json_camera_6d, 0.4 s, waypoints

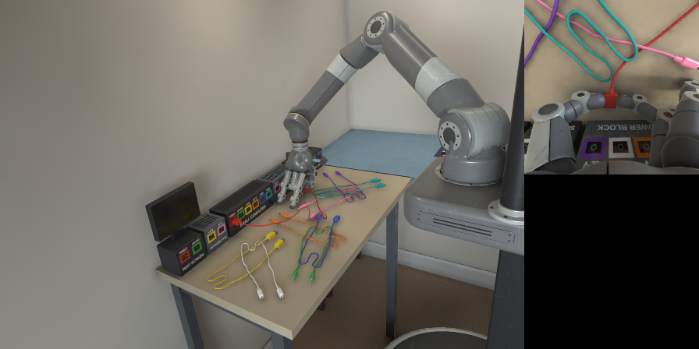R 158 66 1435, 12 91 39, -63 37 -68, 14, tips 0 -22 157, 30 117 164, 0 16 158, -30 116 164. Base. Camera 653, -13 -91 -40
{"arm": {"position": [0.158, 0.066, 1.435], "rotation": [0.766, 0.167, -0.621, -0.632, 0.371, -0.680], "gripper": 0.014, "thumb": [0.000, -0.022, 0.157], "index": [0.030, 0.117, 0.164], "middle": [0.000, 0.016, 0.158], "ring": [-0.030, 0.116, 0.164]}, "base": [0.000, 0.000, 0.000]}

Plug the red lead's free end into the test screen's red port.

{"arm": {"position": [0.156, 0.049, 1.428], "rotation": [0.762, 0.163, -0.627, -0.631, 0.408, -0.660], "gripper": 0.000, "thumb": [0.000, -0.002, 0.146], "index": [0.030, 0.107, 0.170], "middle": [0.000, -0.014, 0.138], "ring": [-0.030, 0.108, 0.170]}, "base": [0.000, 0.000, 0.000]}
